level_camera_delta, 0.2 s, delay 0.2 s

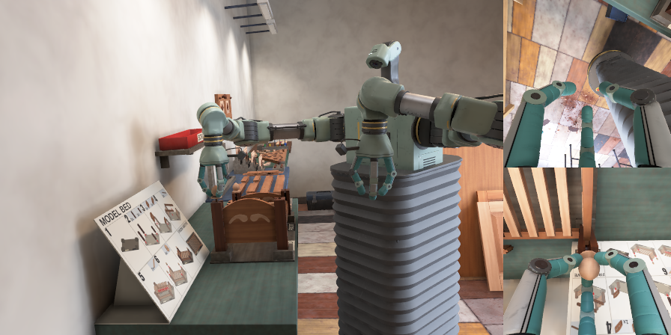R -135 280 1195, -3 100 -4, -60 -4 -80, 20, tips 0 -16 145, 17 10 146, -16 9 145. L 287 252 953, -5 100 4, -71 -6 71, 38, tips 0 28 147, 23 -13 147, -23 -13 146. Base. Camera 506, -1 17 98, 100 8 0

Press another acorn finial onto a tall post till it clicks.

R500507500500500500485t500521488i468484477m533487478 L500500500500500500501t500500500i500500500m500500500 B500500500
